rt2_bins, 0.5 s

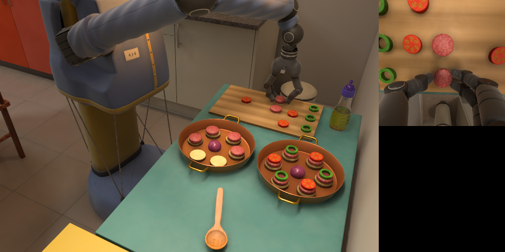R 704 240 34, 0 0 -100, -98 -18 0, 37, tips 0 -30 176, 15 29 178, -15 30 178. Base. Camera 1136 -894 729, -51 63 -59, 78 62 0

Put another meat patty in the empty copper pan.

0 128 103 175 128 128 128 218 128 128 128 128 128 128 128 128 128 128 128 128
